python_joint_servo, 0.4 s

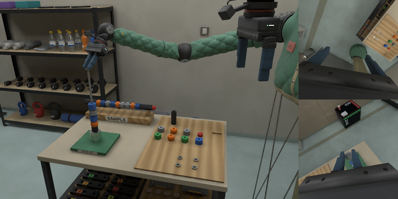R joints 68 28 -46 68 -104 69 -24, 1078 -178 1213, 45 55 -71, 77 -64 0, 21. L joints 142 76 -123 123 108 -98 44, 574 445 1343, 0 0 -100, 0 -100 0, 110. Torso joints 812. Base. Camera 861 1014 1503, -6 -93 -37, -100 7 -2
right.servo_j([1.195, 0.495, -0.806, 1.192, -1.815, 1.206, -0.420])
right.gripper.move(0.021)
left.servo_j([2.474, 1.334, -2.155, 2.143, 1.889, -1.714, 0.774])
left.gripper.move(0.110)
torso.move(0.812)
base.move(0.000, 0.000, 0.000)

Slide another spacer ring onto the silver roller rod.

right.servo_j([1.142, 0.494, -0.817, 1.180, -1.820, 1.150, -0.452])
right.gripper.move(0.012)
left.servo_j([2.473, 1.331, -2.156, 2.142, 1.890, -1.713, 0.774])
